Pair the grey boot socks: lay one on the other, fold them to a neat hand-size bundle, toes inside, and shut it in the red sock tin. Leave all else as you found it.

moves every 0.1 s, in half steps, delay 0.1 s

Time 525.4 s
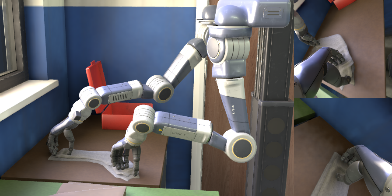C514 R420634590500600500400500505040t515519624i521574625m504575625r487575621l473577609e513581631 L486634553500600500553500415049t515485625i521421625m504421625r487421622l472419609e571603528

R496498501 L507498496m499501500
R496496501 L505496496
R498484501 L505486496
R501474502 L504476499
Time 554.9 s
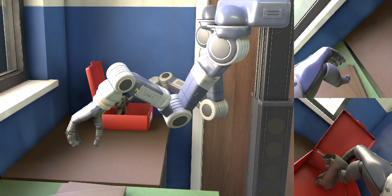C514 R470611695440580506420440508011t515531624i521558626m504556626r486552623l472551610e570603637 L454601529500600500598500481042t515482624i521424626m504425625r488424622l472422609e525587568

R530532494497500472500
R526532495496500470500
R520532497495500468500t501517495
R518532498497500465500
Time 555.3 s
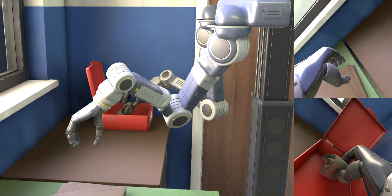C514 R477619694459591504409459509011t515530624i521558626m504556626r486552623l472551610e570603637 L454601529500600500598500481042t515482624i521424626m504425625r488424622l472422609e525587568

R518532498497500467500
R518532498496500470500m500494497
R514528497498500475500i499489497
R510524499497500480500
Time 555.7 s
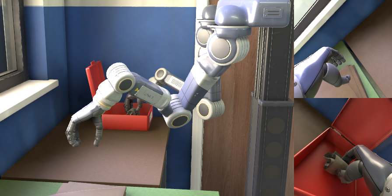C514 R482626694482598502402482510011t515530625i521557626m504555626r487551623l472551610e567604640 L454601529500600500598500481042t515482624i521424626m504425625r488424622l472422609e525587568

R508518497499500485500
R506510498499500492500i499489496r501497499l500499500
R506506498
R504504501499500498500
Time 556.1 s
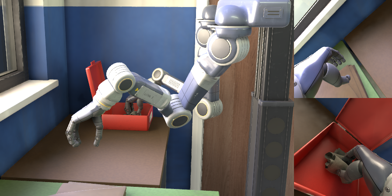C514 R483629694490600501401490510011t515529625i521556626m503555625r487550622l472550610e565604642 L454601529500600500598500481042t515482624i521424626m504425625r488424622l472422609e525587568

hold
R502504499
Ri500490497 L502498499
Rt501511497i500498499m501503500r499506500l499506501
Rt500496499i500513500m501512500r500516501l498520502
Rt499486499i500521499m500522500r499526501l500528500
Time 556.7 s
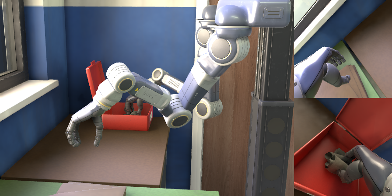C514 R483629694491600501401491510014t516529625i521558626m504557625r487554623l471554610e565604642 L454601529500600500598500481042t515482624i521424626m504425625r488424622l472422609e525587568

Rt499484500i500517499r501524499l501521499
Rt500486500i500517499m500518500l502509499
Rt500495500i500512499m500512499l501507499
Ri500509499m500509499l501505499
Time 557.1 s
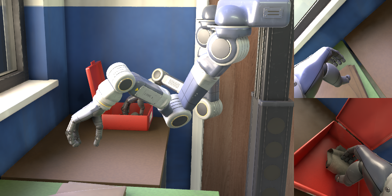C514 R483630694491600501401491510054t515512624i521581625m504581625r487580622l472578610e565604642 L454601529500600500598500481042t515482624i521424626m504425625r488424622l472422609e525587568

Rt500501500m500502500
Rt500501500i500497501m500496501
Ri500494501m500495501
Rm500496500
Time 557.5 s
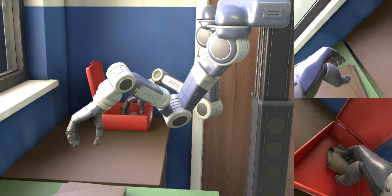C514 R483630694491600501401491510056t515513624i521585625m504584625r487581622l473583609e565604642 L454601529500600500598500481042t515482624i521424626m504425625r488424622l472422609e525587568

Ri500497500
hold
Rm500499500
Ri500499500
R502496499
R502486499i500499500
R502476499
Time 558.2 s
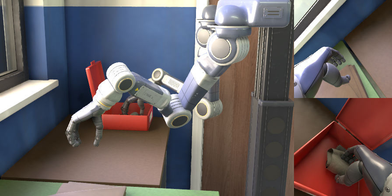C514 R483629694491600501401491510052t515513624i521580625m504580625r487581622l473583609e565604642 L454601529500600500598500481042t515482624i521424626m504425625r488424622l472422609e525587568

R502464499
R502450499501500502500
R504434499500500506500
R504422499501500510500
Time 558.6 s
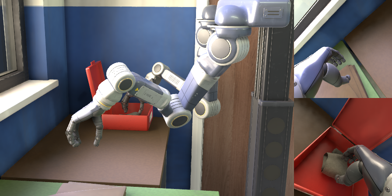C514 R483621694490599501401490510052t515513624i521580625m504580625r487581622l473583609e564604644 L454601529500600500598500481042t515482624i521424626m504425625r488424622l472422609e525587568

R502410499503500514500
R497402499502500518500
R487400500501500521500e474496536
R478402499501498521500
